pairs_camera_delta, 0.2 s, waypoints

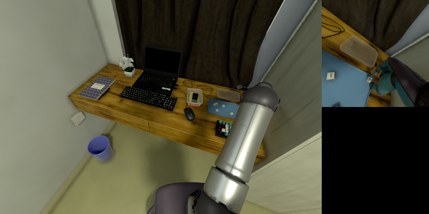R 563 -28 910, 0 69 73, 41 -66 63, 12, tips 15 28 124, 15 66 126, 7 44 74, -10 40 66, -22 39 60. Base. Camera 694, 0 -68 -74

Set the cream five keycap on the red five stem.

position x=+2 y=-1 z=+1 rotation rx=+0.4 ry=+0.2 rz=-0.1 grip=+1 thumb thumb_x=+0 thumb_y=+0 thumb_z=+0 index index_x=+0 index_y=+0 index_z=+0 middle middle_x=+0 middle_y=+0 middle_z=-1 little little_x=+0 little_y=+0 little_z=+0 | base forward=+0 left=+0 turn_left=+0.0
